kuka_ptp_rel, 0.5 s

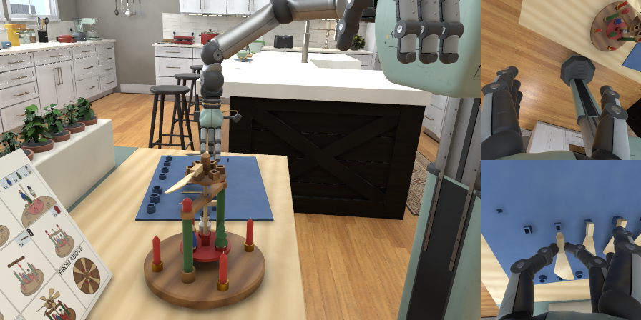R joints 90 74 -120 91 -57 3 29, 437 -511 86, 1 6 -100, 22 97 6, 5, tips 0 -12 144, 23 85 142, 0 11 146, -23 84 143. L joints 161 47 -138 121 -79 42 -122, 418 299 479, 0 0 -100, 0 -100 0, 126, tips 0 76 145, 23 -74 147, 0 -74 147, -23 -74 147. Torso joints 824. Base. Camera 683 680 493, -26 -90 -34, -96 27 3

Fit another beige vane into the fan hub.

R: PTP_REL {A1 14.56, A2 2.13, A3 4.72, A4 10.92, A5 -18.29, A6 1.58, A7 -7.84}
R: GRIP(0.0)
R: SET_index({index_x 0.0, index_y -3.3, index_z 0.9})
R: SET_ring({ring_x 0.0, ring_y -1.5, ring_z 0.7})
L: PTP_REL {A1 -0.21, A2 -0.04, A3 -0.06, A4 -0.09, A5 0.13, A6 -0.14, A7 -0.01}
SET_torso({t1 0.8})
